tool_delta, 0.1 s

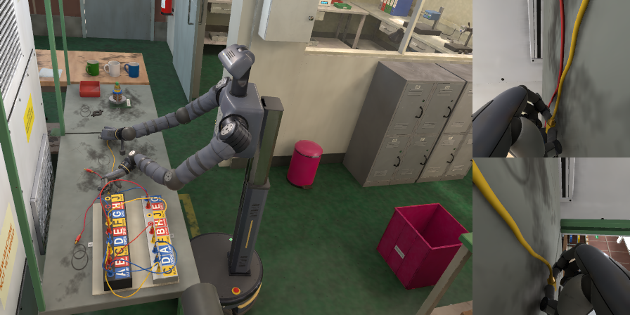R -553 1237 1890, -22 64 74, -98 -14 -17, 1, tips 19 34 107, 19 58 108, 7 43 69, -10 40 62, -21 40 56. L -421 1236 1402, 8 64 -77, 97 14 21, 1, tips 18 -34 107, 18 -58 108, 6 -44 69, -10 -40 61, -21 -39 55. Base. Camera 1237, 8 55 83, 99 -14 0

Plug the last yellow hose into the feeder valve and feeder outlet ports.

R499500500500500500499t500512493i502487493m500500497r500500497l500500498 L500500500500500500499t501489493i502512493m500500497r500500497l500500499 B500500500
